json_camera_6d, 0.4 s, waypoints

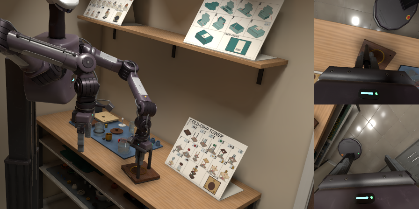R -262 133 1300, -10 94 33, -2 33 -94, 110. L -90 288 1811, -10 94 33, -74 -29 61, 17. Base. Camera 997, 10 -94 -33
{"right": {"position": [-0.262, 0.133, 1.300], "rotation": [0.995, 0.103, 0.011, -0.024, 0.333, -0.943], "gripper": 0.110}, "left": {"position": [-0.090, 0.288, 1.811], "rotation": [-0.665, 0.182, -0.724, -0.740, -0.290, 0.607], "gripper": 0.017}, "base": [0.000, 0.000, 0.000]}

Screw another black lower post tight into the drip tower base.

{"right": {"position": [-0.262, 0.133, 1.301], "rotation": [0.995, 0.102, 0.011, -0.024, 0.332, -0.943], "gripper": 0.110}, "left": {"position": [-0.090, 0.288, 1.812], "rotation": [-0.995, -0.097, -0.009, 0.023, -0.327, 0.945], "gripper": 0.000}, "base": [0.000, 0.000, 0.000]}
